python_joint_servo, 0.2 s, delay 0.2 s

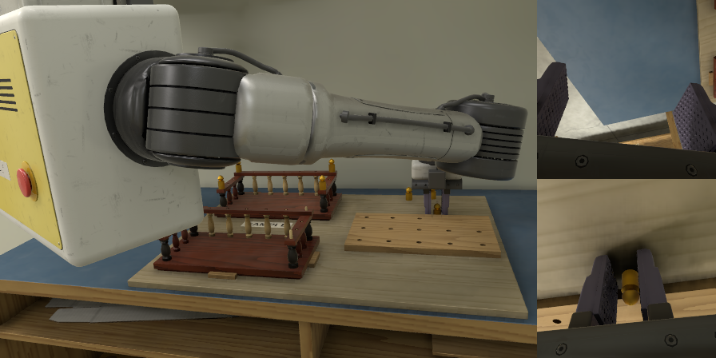R joints 76 26 -85 70 79 -84 13, 636 -170 27, 0 0 -100, 50 -86 0, 21. L joints 153 85 -127 129 110 -106 46, 321 404 293, 0 0 -100, 0 -100 0, 94. Torso joints 262. Base. Camera -240 -649 379, 64 72 -26, 73 -67 -8
right.servo_j([1.331, 0.453, -1.492, 1.214, 1.375, -1.473, 0.234])
right.gripper.move(0.021)
left.servo_j([2.663, 1.477, -2.218, 2.256, 1.928, -1.854, 0.798])
left.gripper.move(0.094)
torso.move(0.262)
base.move(0.000, 0.000, 0.000)

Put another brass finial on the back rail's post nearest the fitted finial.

right.servo_j([1.335, 0.454, -1.490, 1.218, 1.377, -1.478, 0.236])
right.gripper.move(0.000)
